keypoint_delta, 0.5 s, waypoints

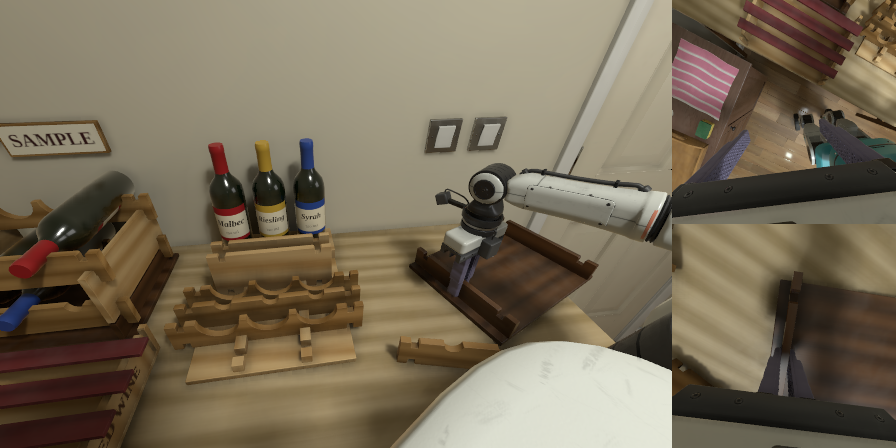R 273 481 450, 0 100 0, 86 0 50, 12. L -390 151 -110, 0 100 0, 73 0 68, 128. Base. Head -43 34. Camera 510, 0 56 83, 100 0 0

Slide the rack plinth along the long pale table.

R420499516509500512492500493 L499500499501500501501501501 B500500500
